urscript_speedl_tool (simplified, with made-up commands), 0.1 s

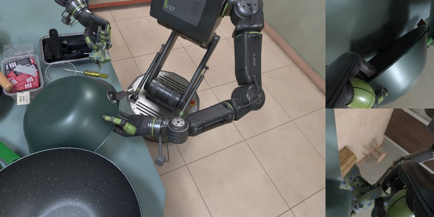R -129 549 565, 24 27 -93, 89 33 32, 0, tips 18 37 106, 19 51 108, 7 45 62, -10 43 56, -22 42 51. L -81 588 322, -90 -41 15, 40 -91 -14, 0, tips 16 -41 123, 20 -53 125, 5 -52 125, -12 -54 121, -27 -57 109. Camera 750, 13 83 54, 99 -16 0

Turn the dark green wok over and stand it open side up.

right: speedl(in_tool([0.081, -0.134, -0.127, 0.00, 0.00, 0.00]), a=5)
right: rq_move(254)
right: set_thumb([0.000, 0.000, 0.000])
right: set_index([0.000, 0.000, 0.000])
right: set_middle([0.000, 0.000, 0.000])
right: set_ring([0.000, 0.000, 0.000])
right: set_little([0.000, 0.000, 0.000])
left: speedl(in_tool([0.000, 0.000, 0.000, 0.00, 0.00, 0.00]), a=5)
left: rq_move(255)
left: set_thumb([0.000, 0.000, 0.000])
left: set_index([0.000, 0.000, 0.000])
left: set_middle([0.000, 0.000, 0.000])
left: set_ring([0.000, 0.000, 0.000])
left: set_little([0.000, 0.000, 0.000])
